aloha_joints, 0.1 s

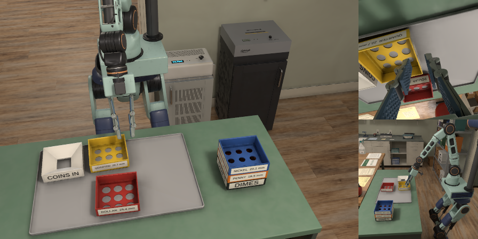R joints 20 11 11 135 12 9 -22, 473 -55 86, 43 0 -90, 0 100 0, 29. Torso joints 349. Base. Camera 1360 -93 864, -75 18 -64, 23 97 1
[0.348, 0.200, 0.192, 2.354, 0.216, 0.156, -0.377, 0.21, 0.349, 0.000, 0.000, 0.000]

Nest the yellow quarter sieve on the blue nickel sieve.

[0.357, 0.200, 0.193, 2.356, 0.217, 0.156, -0.385, 0.21, 0.349, 0.000, 0.000, 0.000]
